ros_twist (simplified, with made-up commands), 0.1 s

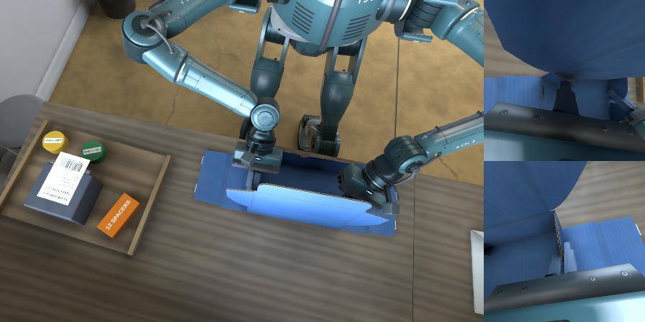R 526 -107 22, 64 0 -76, 1 -100 1, 2. L 547 95 57, 48 -42 -77, -21 -91 36, 0. Base. Camera 758 -103 828, -35 -5 -93, -19 98 2

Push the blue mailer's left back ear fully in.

right_twist: {linear: {x: 0.002, y: 0.004, z: 0.000}, angular: {x: 0.00, y: 0.00, z: 0.00}}
right_gripper: {position: 0.000}
left_twist: {linear: {x: -0.014, y: 0.110, z: 0.101}, angular: {x: 0.00, y: 0.00, z: 0.00}}
left_gripper: {position: 0.000}
cmd_vel: {linear: {x: 0.000, y: 0.000}, angular: {z: 0.00}}
